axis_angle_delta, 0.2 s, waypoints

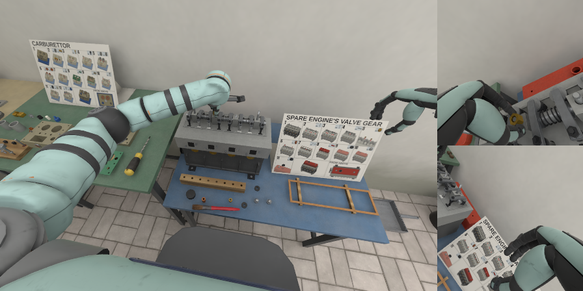R 428 -330 1168, 0 0 -100, 98 21 0, 36, tips 12 15 104, 18 64 106, 3 63 105. L 576 109 1008, 0 -1 -100, -92 -40 0, 7, tips 13 -26 104, 13 -54 105, 6 -36 61. Base. Head 9 51. Camera 90 11 1458, 59 10 -80, 16 -99 -1

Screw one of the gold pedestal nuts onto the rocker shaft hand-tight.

right position: 0.0 0.0 0.0; gripper: 3.6; thumb: 0.0 0.0 0.0; index: 0.0 -0.1 0.0; middle: 0.0 -0.1 0.0
left position: 0.0 -0.1 0.0; rotation: 0.11 0.00 0.99 6.1; gripper: 0.0; thumb: 0.2 -1.9 -0.7; index: 0.3 1.9 -0.8; middle: 0.0 -0.1 -0.2
base: 0.0 0.0 0.0
head: 0.1 0.0
